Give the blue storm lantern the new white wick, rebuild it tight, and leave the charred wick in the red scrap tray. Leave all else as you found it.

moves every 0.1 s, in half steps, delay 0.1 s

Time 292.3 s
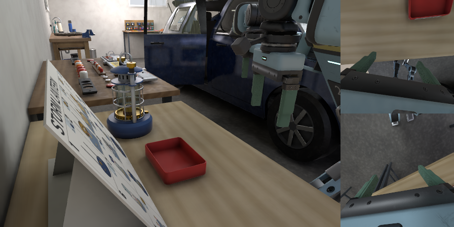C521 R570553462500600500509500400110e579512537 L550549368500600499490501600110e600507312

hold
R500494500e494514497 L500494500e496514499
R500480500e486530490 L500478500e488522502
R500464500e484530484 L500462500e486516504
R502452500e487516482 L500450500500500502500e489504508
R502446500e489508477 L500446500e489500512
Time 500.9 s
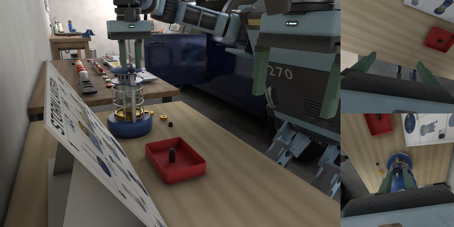C521 R470535424500600501409501458030e493492496 L544533338501600500452501587110e610501307

R520458511e508476511
R540468525e507484533
R563482544e505492554
R582494555e508496570
R589512560500500498500e511500575
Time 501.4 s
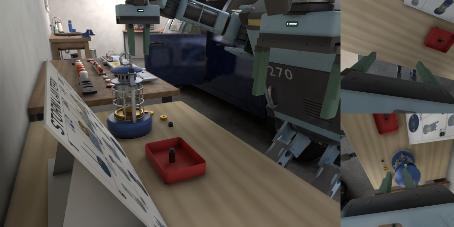C521 R478526429500600501409500457030e494487502 L544533338500600500452501587110e610501307

R587530557
R569560545
R549588532
R525606517
R509610507e493542509
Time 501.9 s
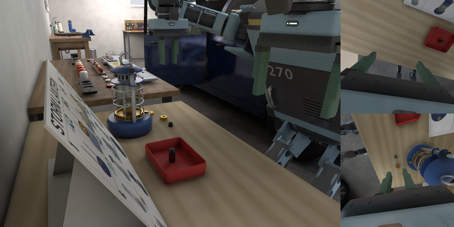C521 R498537443500600501409500458030e496492518 L544533339500600500452501587110e610501307

R502612502
R500612500
R500610500
R498606500
R500584500
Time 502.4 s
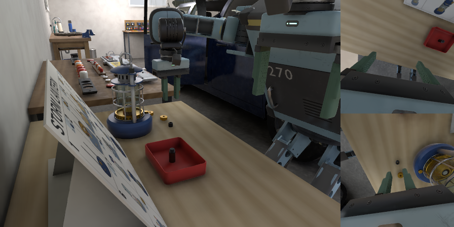C521 R499567443501600501409501458030e493505519 L544533338500600500451501587110e610501307

R500558500e497520494
R500528500
R500508500
hold
R500500500500498500500
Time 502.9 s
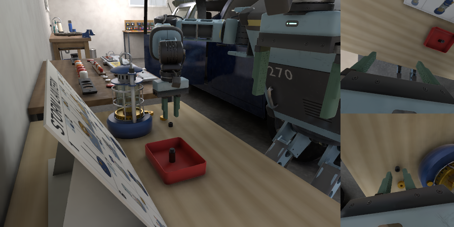C521 R499580443501600501409501458030e493510518 L544533338500600500452501587110e610501307

hold
hold
R498518500
R498534500
R498538502
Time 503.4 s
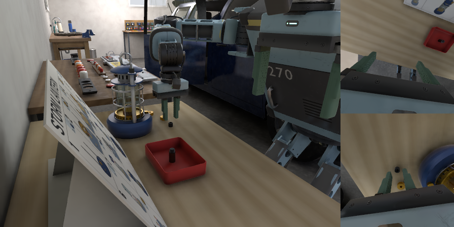C521 R499583443501600501410501457030e493511518 L544533338500600500452501587110e610501307

R500530500
R500518500
hold
R500500500
R500500500500500500470
hold
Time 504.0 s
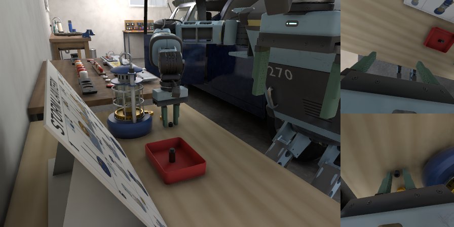C521 R498588443501600501410501457030e492514517 L544533338500600500452501587110e610501307

hold
hold
hold
hold
R500488500
R502472500
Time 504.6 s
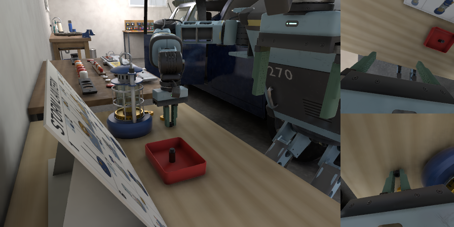C521 R498588443501600501410501457015e492514517 L544533338500600500452501587110e610501307

R500438500
R500408500e505452507
R500390500
R500386500
R502388500
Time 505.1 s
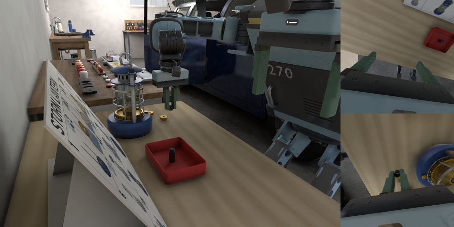C521 R498570443501600500410501457015e493505519 L544533338500600500452501587110e610500307

R500386498
R500386500e510450497
R498386500e511448494
R484388502500502500500e511454494
R466394505e511456494
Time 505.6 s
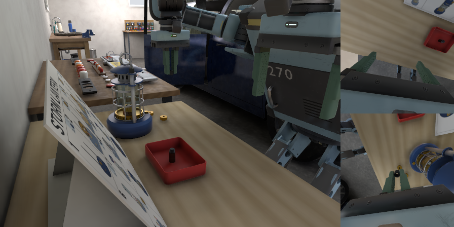C521 R498539444501600501410501457015e496493519 L544534338501600500451501587110e610501307

R441416510
R415440516
R398468518
R390486519
R390498519
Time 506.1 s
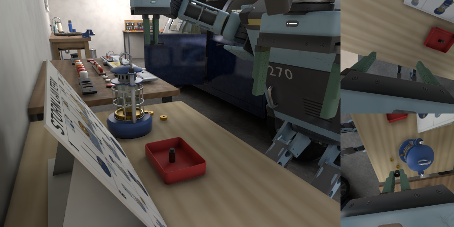C521 R481519446502600500410502457015e497487518 L544533338500600500452501587110e610501307

R398504518
R425516512
R454524506
R480520503
hold
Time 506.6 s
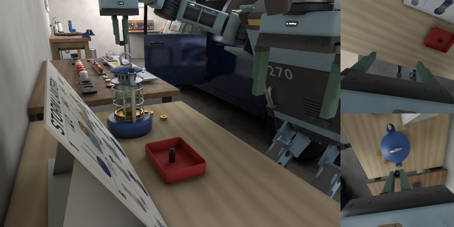C521 R459521450502600500410501457015e495489513 L544533338501600500452501587110e610501307

hold
hold
R498512500
R496524503e501504508
R498532502
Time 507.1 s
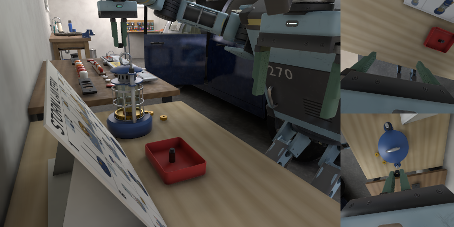C521 R458523450501600500410501457015e495490513 L544533338500600500452501587110e610501307

R500534500
R500538500
R500536500
R500522500
R500508500
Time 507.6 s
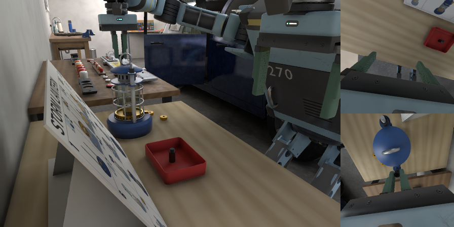C521 R458532450501600500410501457015e494493515 L544533338501600500451501587110e610501307

hold
hold
R500502498
R500504498
hold
R502502500
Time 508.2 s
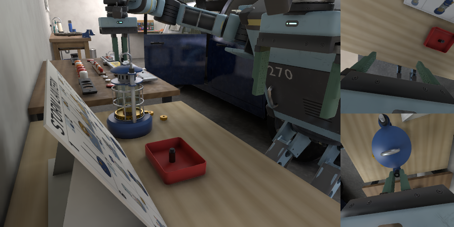C521 R458533450501600500410501457015e494494515 L544533338500600500452501587110e610501307

hold
R502502502
R500502502
hold
R498502500
hold
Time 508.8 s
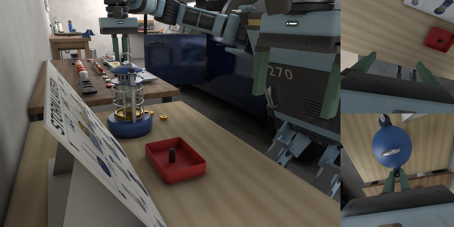C521 R458534450501600500410501457015e494494516 L544533338500600500452501587110e610501307

R498504500
R500504500
R502514500
R502520500
R500516500
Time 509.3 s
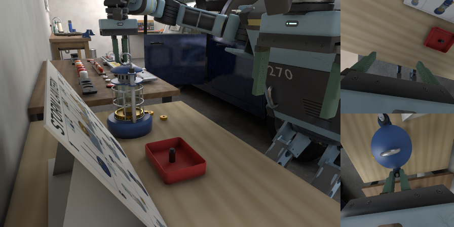C521 R458535450501600500410501457015e494495516 L544533338500600500452501587110e610501307

hold
hold
R500500500500500500515
hold
hold
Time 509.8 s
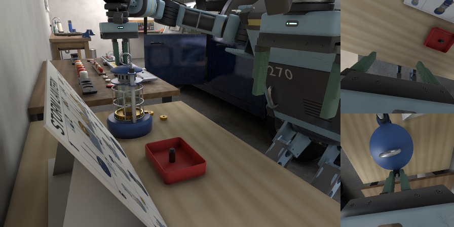C521 R458537450501600500410501457022e494496516 L544533338500600500452501587110e610501307

R500498498
R500490498
R500480500
R500464500
R504452501500498500512
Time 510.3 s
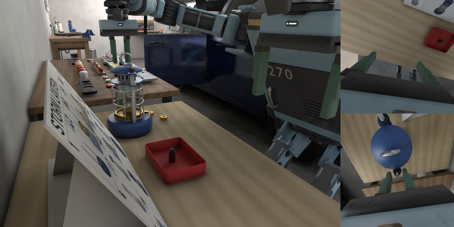C521 R458534450501600500409501457030e494495516 L544533338501600500452501587110e610501307

R523456505500490500500
R546468510500482500500
R575482516500476500500e513490539
R598496519500472500500e517496550
R606512522500470500500e517506552
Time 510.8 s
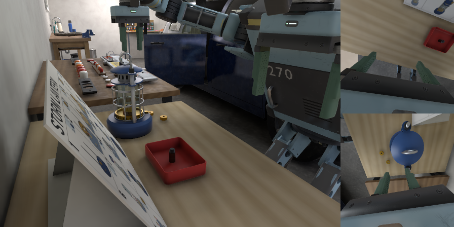C521 R470526453500600500417501445042e496491520 L544533338501600500452501587110e610501307

R602528520500468498500e514514544
R581556517500464498500e509528539
R558582512500462498500e504538528
R531604508502466498500e501540522
R512610502500470498500
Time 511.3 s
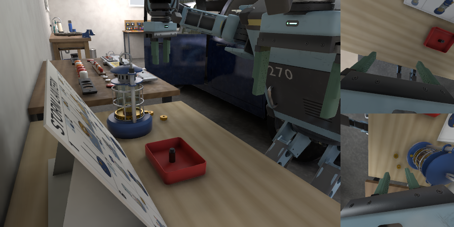C521 R491539457500600501438500421042e499497531 L544533338500600500451501587110e610501307

R502612500500470498500
R500612500500470500500
R500612500500472500500
R500606500500474500500e495534497
R500584500500478500500
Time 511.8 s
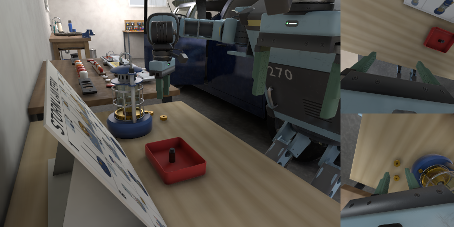C521 R492569457501600501461501408042e498509533 L544533338500600500451501587110e610501307

R500558500498484500500
R500530500498492500500
hold
hold
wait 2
R500518502
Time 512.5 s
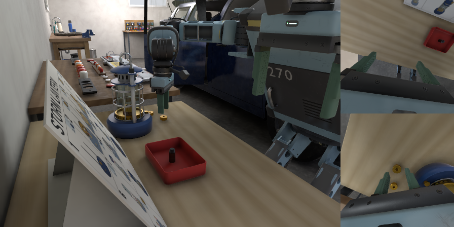C521 R492580457501600500470500404042e498513533 L544533338500600500452501587110e610501307

R500538502
R500542502
R500534500
R500520500
hold
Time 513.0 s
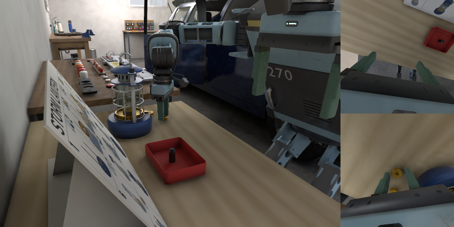C521 R492587458501600500470501405042e498516532 L544533338501600500452501587110e610501307

hold
R500500500500500500460
R500500500500500500460
R500500500500500500461
hold
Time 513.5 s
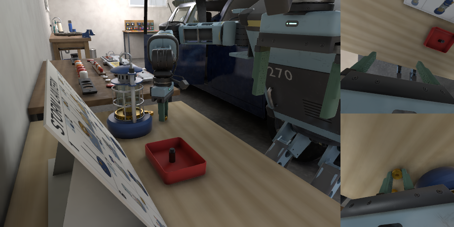C521 R492588458501600500470500405026e498517532 L544533338500600500452501587110e610501307

hold
hold
R500488500
R502472500500498500500
R500442500500490500500
R500414500500480500500e505462507
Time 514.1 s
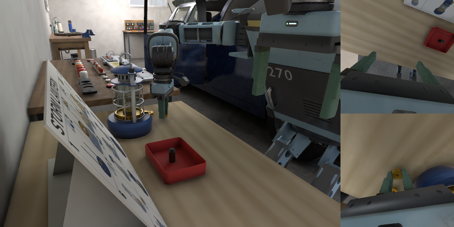C521 R492584458501600500472501404025e498516532 L544533338501600500451501587110e610501307

R500398500500474500500e505454507
R500396500500472500500
R502398502502472500500
R500392498500472500500
R500396498502472500500
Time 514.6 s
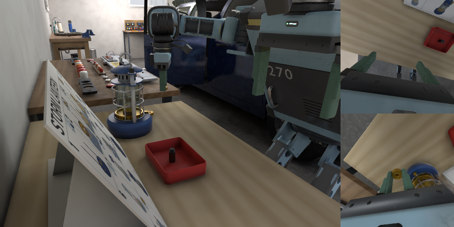C521 R492557458500600500496500400025e499506534 L544533338500600500451501587110e610501307

R498396498502472500500e501460490
R497396496500472498500e502456488
R497396492500470498500e501454482
R487404480500468500500
R476414461500466502500
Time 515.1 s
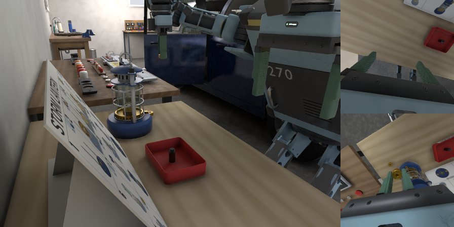C521 R491529457501600500523500403025e500495531 L544533339501600500452501587110e610501307

R461438441500466500500
R451460426500466500500e485466419
R446482417500468500500e490464415
R444492415500470502500e492476410
R446500417500474502500e491492408
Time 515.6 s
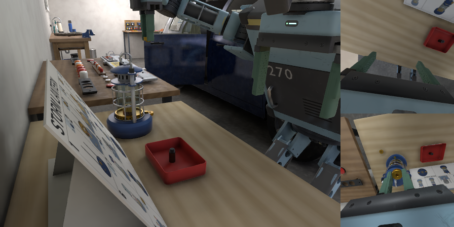C521 R480517439502600501552500414025e496485512 L544533338501600500452501587110e610501307

R449504424498476502500e494498416
R464516446498480502500
R480524471500486502500
R490518489
hold
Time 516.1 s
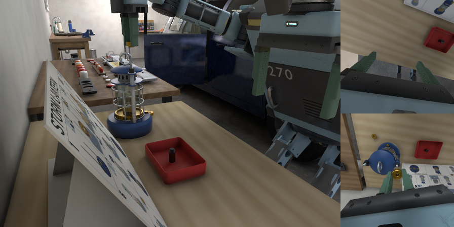C521 R471520424501600501566500425025e495485493 L544533338501600500452501587110e610501307

R500500500498500500500
hold
R500502502
R498512500
R496524499
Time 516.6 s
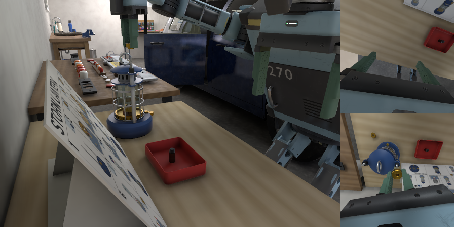C521 R470520424501600500566500425025e495486493 L544533338500600500452501587110e610501307

R498540498
R498548500
R498536502
R498520500500500500500
R500508498
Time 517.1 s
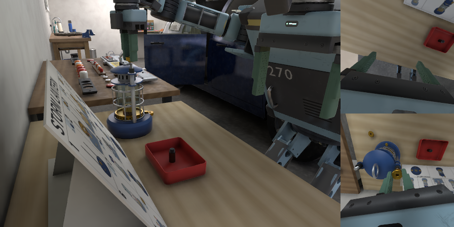C521 R470530424501600500566500425025e493490495 L544533338501600500452501587110e610501307

R502504498
R502502500
R502502502
hold
R498500500
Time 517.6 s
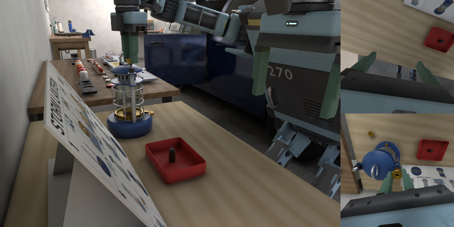C521 R470531424501600500567500425025e493491495 L544533338501600500451501587110e610501307

R498500500
hold
R500502500
R500504500
R500510500
R500514500
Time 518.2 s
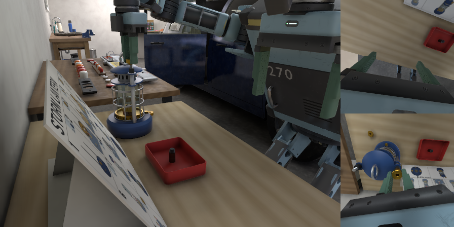C521 R470531424501600500567500425025e493491495 L544533338500600500452501587110e610501307

R500510500
hold
hold
R500502498500548500500
R500502498500596500500e504486499
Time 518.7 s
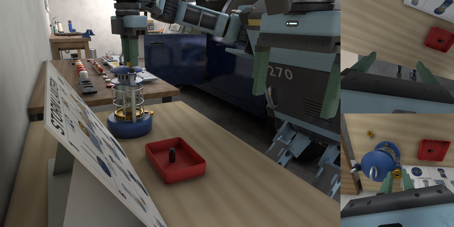C521 R470533424501600500564500423025e493492495 L544533338500600500452501587110e610501307

R500502498500616500500
R500502498500618500500
R500502498500620500500
R500502498500620502500
R500502498500618502500e504486499
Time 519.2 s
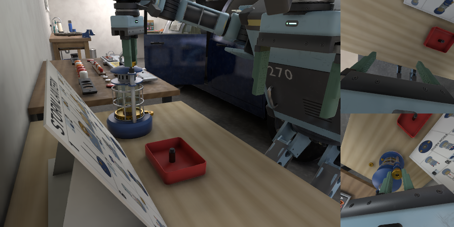C521 R470533424501600500463501407025e493489496 L544533339500600500452501587110e610501307

R500502498500618500500
R500502498500618500500e506482499
R498502498500618502500
R497502496500620502500
R497502496500620500500
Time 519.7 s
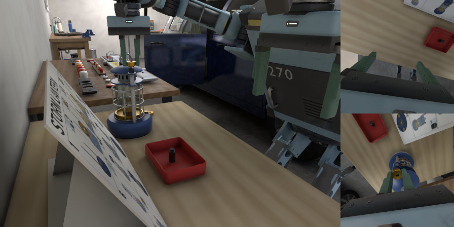C521 R470533424501600500401501490025e495486496 L544533339500600500452501587110e610501307

R498502498500618500500e506482497
R498502500502618502500
R498502500502620500500
R496502501500620500500
R496502501500618502500e510478497
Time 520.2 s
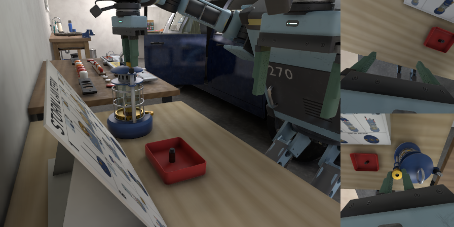C521 R470533424501600500446501584025e496482496 L544533338500600500452501587110e610501307

R496502501502618502500
R496502501500620500500
R496502501500620500500
R496502503502618502500
R496500503500618502500e514474496
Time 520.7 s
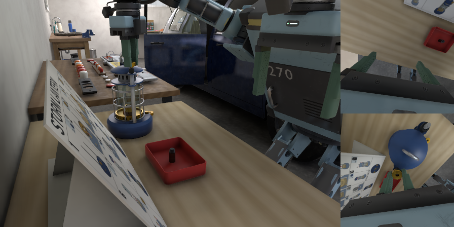C521 R470533424501600500550500587025e498477495 L544533338500600500451501587110e610501307

R496500503500620500500
R496500503500612500500
R496500503500570502500
R496500503502526500500
hold
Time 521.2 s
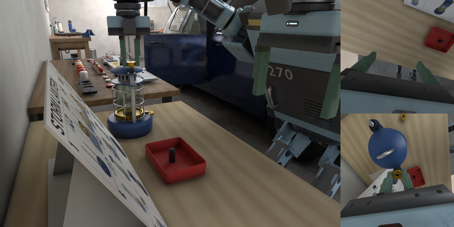C521 R470533423501600500598499519025e501472494 L544533338500600500451501587110e610501307

hold
R497500505500500502510
hold
hold
R500500500
